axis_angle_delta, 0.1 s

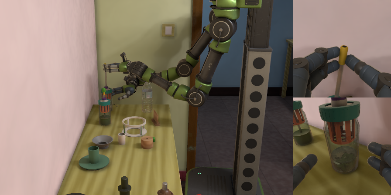R 685 -29 76, 61 77 -21, 79 -62 0, 75, tips 0 -46 145, 12 45 147, -12 46 146. L 719 20 274, 99 -14 -9, -14 -99 4, 6, tips 0 12 145, 12 -11 147, -12 -10 147. Camera 205 2053 823, 13 -93 -33, -99 -14 0

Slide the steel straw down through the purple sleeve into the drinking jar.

right position: 0.0 0.0 0.0; gripper: 7.5; thumb: 0.0 0.0 0.0; index: 0.0 0.1 -0.1; middle: 0.0 0.0 -0.1
left position: 0.0 0.0 -0.6; rotation: -0.08 1.00 -0.06 0.2; gripper: 0.0; thumb: 0.0 -0.6 -0.2; index: 0.0 0.3 -0.1; middle: 0.0 0.5 -0.2
